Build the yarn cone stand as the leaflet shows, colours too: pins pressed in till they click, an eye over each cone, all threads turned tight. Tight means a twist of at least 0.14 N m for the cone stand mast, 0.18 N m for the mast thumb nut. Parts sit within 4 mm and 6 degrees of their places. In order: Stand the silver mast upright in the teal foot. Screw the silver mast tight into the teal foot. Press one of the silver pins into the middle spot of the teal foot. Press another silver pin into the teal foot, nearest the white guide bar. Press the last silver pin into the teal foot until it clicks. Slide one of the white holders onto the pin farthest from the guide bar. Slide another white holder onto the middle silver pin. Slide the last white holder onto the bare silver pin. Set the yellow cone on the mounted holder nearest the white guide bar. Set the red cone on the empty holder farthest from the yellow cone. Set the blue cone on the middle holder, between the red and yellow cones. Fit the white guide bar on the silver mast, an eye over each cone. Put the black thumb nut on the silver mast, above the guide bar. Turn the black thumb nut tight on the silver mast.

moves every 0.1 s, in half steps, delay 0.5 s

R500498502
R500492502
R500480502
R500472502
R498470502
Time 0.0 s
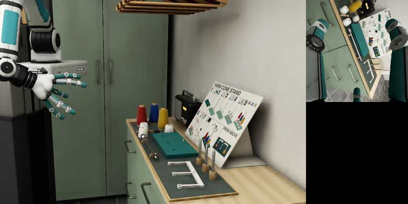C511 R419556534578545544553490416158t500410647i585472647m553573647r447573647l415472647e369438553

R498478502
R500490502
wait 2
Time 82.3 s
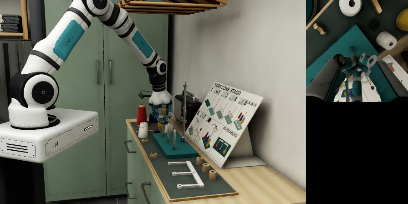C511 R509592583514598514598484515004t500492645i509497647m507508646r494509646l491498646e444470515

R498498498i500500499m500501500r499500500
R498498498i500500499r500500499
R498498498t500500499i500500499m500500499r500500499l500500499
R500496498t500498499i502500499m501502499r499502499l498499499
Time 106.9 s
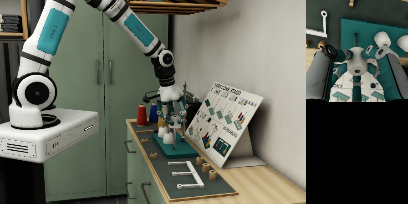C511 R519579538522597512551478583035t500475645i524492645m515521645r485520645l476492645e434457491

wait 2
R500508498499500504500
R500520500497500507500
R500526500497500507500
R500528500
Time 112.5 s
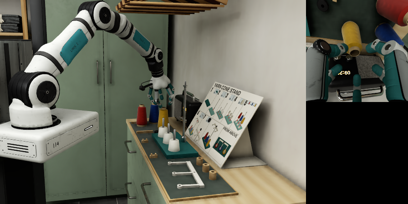C511 R511578627521593530540464584066t500459647i539487647m524533647r476533647l461487646e443480529

R497552496
R500554498t500502500i498501500m499499500r501498500l501501500
R500546498t500506500i495502500m497496500r503495500l505502500
R497534496t500509500i491503500m495493500r505493500l508503500
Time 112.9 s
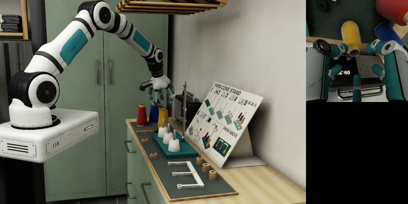C511 R511578627522593531540463584066t500459647i539487647m524533647r476533647l461487646e443480529

R497516496t500511500i489503500m494491500r506491500l510503500
Rt500506500i489503500m493491500r507491500l511503500
Rt500499500i494502500m497496500r503495500l505501500
Ri499500499m499500500r500500499l505502500
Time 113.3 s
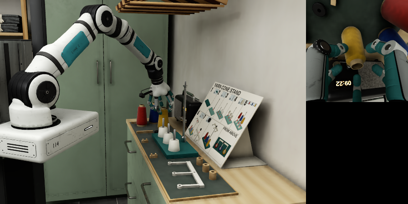C511 R511588627522593531540463584066t500460647i539487647m524533647r476533647l461487646e445484532

Rt500512495i486505493m492489494r509488493l511504494
Rt500522490i474509485m484479486r517477485l524508486
Rt500528485i464512476m478470477r523469476l533511477
Rt500526486i465511477r522470477
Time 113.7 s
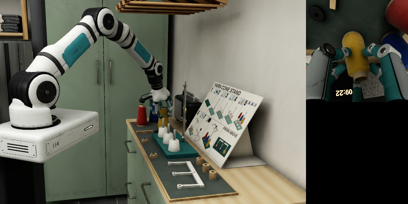C511 R511593626522593531540463584047t500469647i529491647m519525647r481526647l471491647e446486533

R500494500t500525487m479472479r522471478l531510480
R500478500t500524487i466510478r522472479
R497454496500502500500l530510480
R494424491500506502500m480473480r522473480l530510481
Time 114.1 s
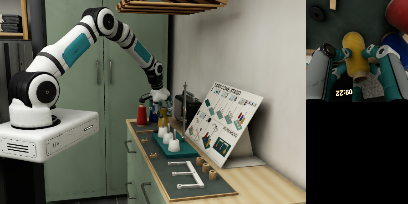C511 R511593626521593531540463584042t500471646i527492646m517523646r482524646l474492646e446486533

R493402483498510502500
R489402461498512502500
R481414440498512502500
R473436420498512502500
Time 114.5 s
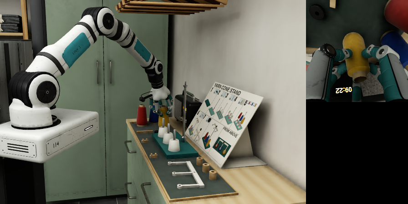C511 R511590626521593530540463584041t500472646i526492646m517523646r482523646l475492645e446485533

R468456404498514500500
R467476396498514500500
R468486392498512502500
R470492392496512503500
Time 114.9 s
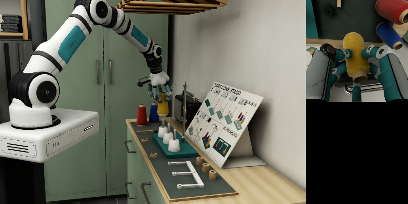C511 R509571620522593528547464581041t500472646i526492646m517523646r482523646l475492645e441476526

R472492391496512503500t500524488i467510479m479474481l529510482
R480492390498512502500
R489492388498514502500
R506492391496514503500
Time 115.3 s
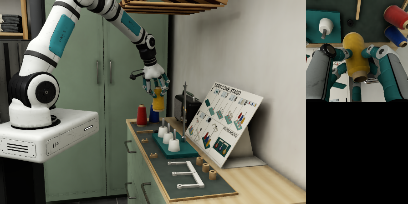C511 R502562599524594525555465576041t500472646i526492646m517523646r482523646l475492645e432463511

R527490395496512501500i467509479m480475481r522475481l528510482
R552492409498512500500t500523488i468509480l528510483
R573494421498514500500m480475482r521475482l527510483
R578506425496514501500
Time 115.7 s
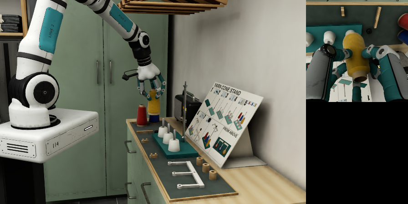C511 R498561576525594523562466571041t500472646i526492646m517523646r482523646l475492645e423455495

R568516426498512500500t500522488m480476482l527510484
R543520437498508500500
R520522454498506498500
R505514475500504498500
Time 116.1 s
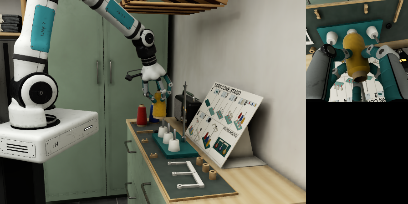C511 R506559554526595519569468565041t500472646i526492646m517523646r483523646l475492645e418453486

hold
hold
hold
R500506500498500500500
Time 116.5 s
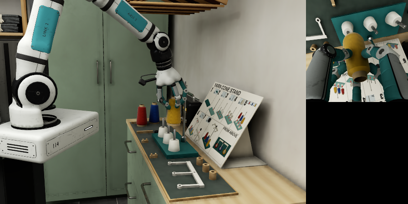C511 R518563540527595516574469560041t500472646i526492646m517523646r482523646l475492645e424454486

R500518502
R500526502
R498530498
R497542496t500523488r522476482
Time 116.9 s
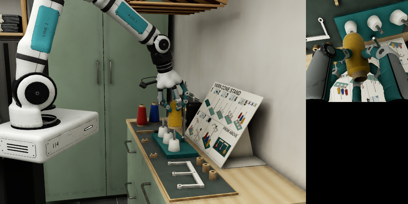C511 R519565538527595515575469559041t500472646i526492646m517523646r483523646l475492645e425454486

R497558496
R498566498
R498562498
R497548496
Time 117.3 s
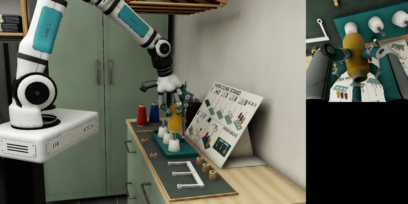C511 R519569539527595515575470559041t500472646i526492646m517523646r483523646l475492645e427455487

R495532497
R496514499
Rl526509484
Rm479477483l526509485
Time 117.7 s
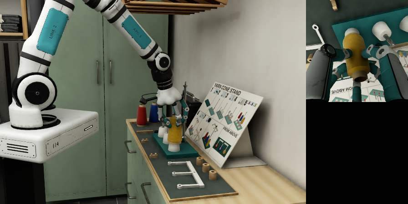C511 R519582539527595515575470559041t500472646i526492646m517523646r483523646l475492645e433457490

hold
Rt500517491i475507486m484482488r517481488l520507489
Rt500506498i491502497m494493497r506493497l507503497
R500498498t500499500i500500501m501500500r500500501l499500500
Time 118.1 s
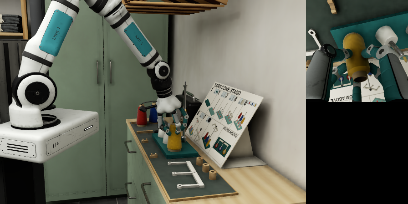C511 R519588539527595515575469559041t500472646i526492646m517523646r483523646l475492645e437459493

R498496498i501500500r500501500
R498496498m500500499
R498496498t500500499i500500499m500500499r500500499l500500499
R500494498t500498499i502499499m501502499r499502499l498499499
Rt500493500i507497499m503506500r496506499l492497500
Rt500489501i511496500m506509501r494509500l489496501
Rt500492501i509497500m504507501r496507501
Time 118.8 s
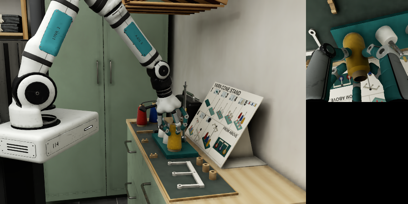C511 R519588539527595515575469559046t500470646i529491647m519525646r481525647l473491646e437459493

hold
R498496498i501500500
R498478498
R498458498
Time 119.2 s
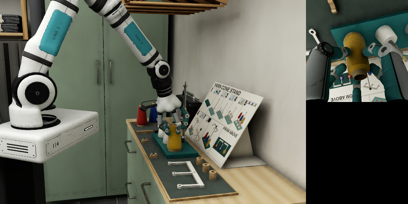C511 R519588539527595515575470559053t500466646i532489646m521528646r479528646l469490646e437459492

R498436500
R495426507502500502500
R483440542502498502500
R471466576502496502500
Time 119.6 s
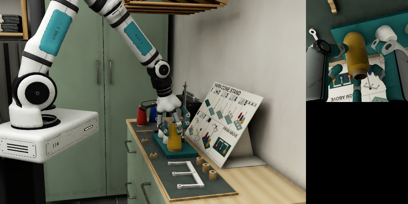C511 R519587538527595515575470559065t500460647i539487646m524533646r476533647l462487646e437458492

R465488594505494503500
R465500598505494503500
R463504596505494503500
R463506596506494501500
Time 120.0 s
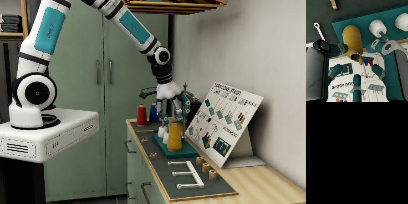C511 R518573540527595516575469559066t500460647i539488646m524533646r476534647l461487646e430456489

R465506596506494501500
R465506596507494503500
R463506596507496503500
R463506596504496501500
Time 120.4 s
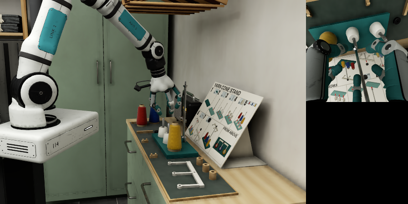C511 R511572561524595519573470561066t500460647i539488646m524533646r476534647l461487646e429456494

R465504596504494501500
R465504596507494503500
R465506596507494503500
R465506596507494503500
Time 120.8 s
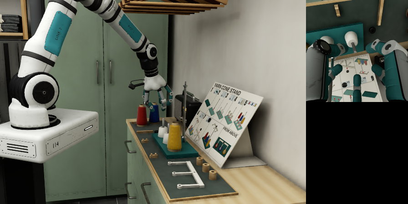C511 R503573583522595523571468563066t500460647i539488646m524533646r476534647l461487646e431459502

R465506596506494501500
R465506596506496501500
R465504594506496501500
R467504587506494501500
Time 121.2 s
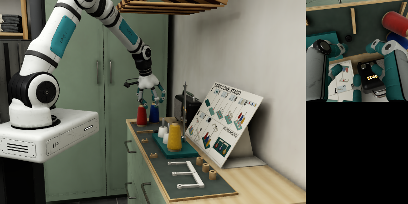C511 R495575605520594527569468564066t500460647i539488646m524533646r476534647l461487646e433464513

R474504568
R482502546504498501500
R490500522
hold
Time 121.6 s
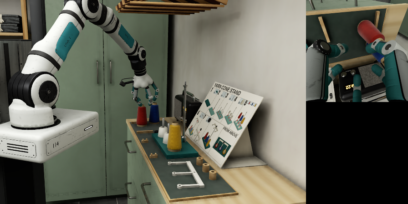C511 R487577627517594531567466566066t500460647i539488646m524533646r476534647l461487646e433472525

hold
hold
hold
hold
